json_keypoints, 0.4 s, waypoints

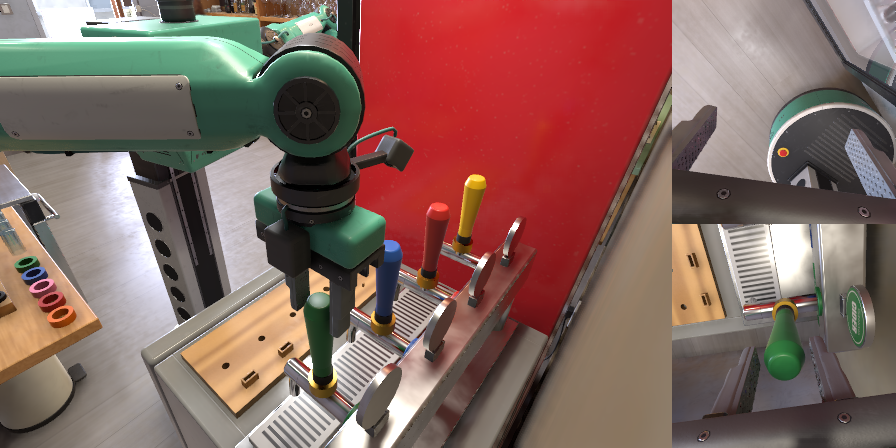R 640 -423 1158, -1 0 -100, 98 -22 -1, 43. L 245 481 832, 1 -1 -100, 48 -88 1, 110. Base. Camera 780 -648 1431, -39 74 -55, 88 47 -1
{"right": {"points": [641.6, -423.1, 1277.8, 609.7, -416.5, 1158.1, 671.3, -430.3, 1157.6]}, "left": {"points": [244.4, 481.6, 952.3, 276.5, 423.8, 833.0, 214.0, 537.7, 831.7]}, "base": [0.0, 0.0, 0.000]}

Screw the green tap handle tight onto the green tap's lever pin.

{"right": {"points": [628.7, -419.8, 1321.6, 596.8, -413.0, 1202.0, 657.6, -426.7, 1201.3]}, "left": {"points": [244.4, 481.6, 952.1, 275.6, 423.4, 832.7, 214.8, 538.3, 831.6]}, "base": [-0.3, 0.1, 0.000]}
